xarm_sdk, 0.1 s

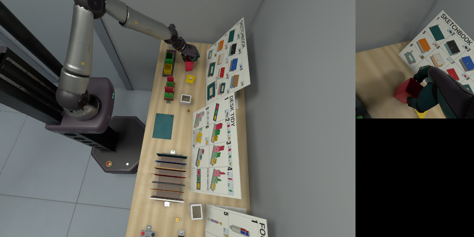R 556 377 84, 1 0 -100, 98 20 1, 38, tips 16 22 124, 24 74 125, 6 74 125, -10 40 62, -21 39 56. Base. Camera 481 -316 881, 1 36 -93, 100 1 1
arm.set_servo_cartesian([555.9, 376.8, 83.8, 179.6, -0.2, 101.7])
arm.set_gripper_position(333)
arm.move_thumb(15.6, 21.5, 124.2)
arm.move_index(23.5, 74.3, 125.0)
arm.move_middle(5.7, 74.1, 124.8)
arm.move_ring(-9.9, 40.3, 61.9)
arm.move_little(-20.8, 39.4, 56.1)
base.move(0.0, 0.0, 0.0)

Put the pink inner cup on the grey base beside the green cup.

arm.set_servo_cartesian([543.6, 387.6, 117.7, 180.1, -0.7, 99.7])
arm.set_gripper_position(205)
arm.move_thumb(17.6, 54.5, 113.2)
arm.move_index(21.5, 56.3, 121.0)
arm.move_middle(5.7, 56.1, 119.8)
arm.move_ring(-9.9, 40.3, 58.9)
arm.move_little(-20.9, 39.4, 54.1)
base.move(-0.1, 0.1, 0.0)
